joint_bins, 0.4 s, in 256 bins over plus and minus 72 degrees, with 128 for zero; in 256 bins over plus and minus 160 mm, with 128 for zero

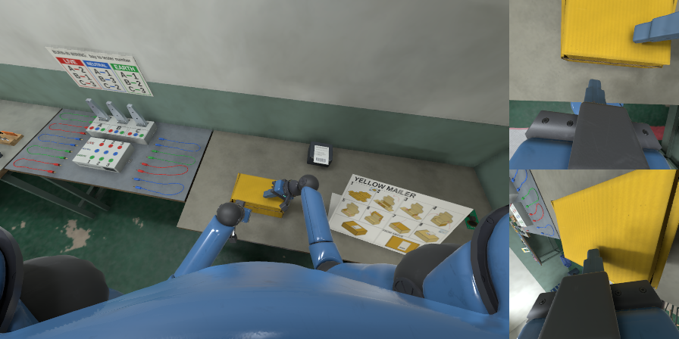R joints 0 -1 89 42 -78 9, 461 -67 118, 17 65 -74, -18 -72 -67, 0. L joints -34 -15 114 -6 -77 15, 375 41 145, 36 -13 -92, -33 -95 1, 0. Torso joints 833. Base. Camera 97 -1 944, 52 -2 -86, -3 -100 0

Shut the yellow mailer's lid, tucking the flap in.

128 128 121 129 133 124 0 140 121 141 130 122 123 0 128 128 128 128
